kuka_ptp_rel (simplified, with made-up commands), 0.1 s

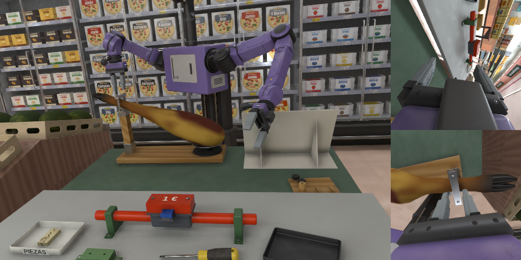R joints 127 33 68 102 88 101 -6, 469 -101 1173, 0 0 -100, 58 -82 0, 33. L joints 50 125 90 115 -105 7 103, 378 621 1018, 81 15 -56, 57 2 82, 94. Torso joints 839. Base. Camera 1244 1258 1383, -65 -70 -29, -71 70 -9

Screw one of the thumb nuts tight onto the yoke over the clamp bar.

R: PTP_REL {A1 0.07, A2 0.03, A3 0.02, A4 0.00, A5 0.02, A6 0.08, A7 -0.05}
L: PTP_REL {A1 0.98, A2 -1.69, A3 -0.61, A4 -3.72, A5 5.77, A6 -8.97, A7 -4.39}
